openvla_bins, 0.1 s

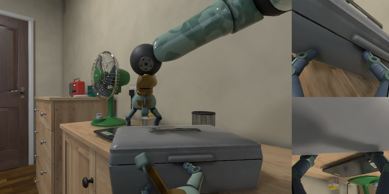R -7 79 408, -4 90 43, -99 0 -11, 50, tips 0 -31 97, 0 30 97. L 33 117 232, 4 6 100, 87 -49 -1, 50, tips 0 31 97, 0 -30 96. Head -40 0. Camera 955, 0 -100 0

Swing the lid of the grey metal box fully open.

128 128 127 128 128 128 154 128 128 128 128 128 128 128 128 129 128 129 127 34 128 119 126 128 139 123 128 128
